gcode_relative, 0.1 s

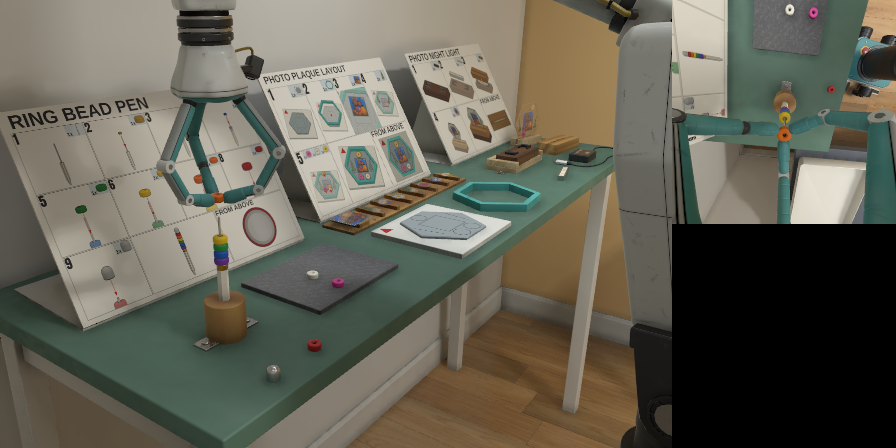R 481 235 156, 0 0 -100, -97 26 0, 14, tips 0 -13 166, 12 6 167, -12 6 167. Camera -145 643 410, 68 -65 -34, -70 -72 0

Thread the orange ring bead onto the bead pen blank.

G91 G1 X-0.4 Y0.0 Z-7.1 A0.0 B0.0 C0.0 S0.0
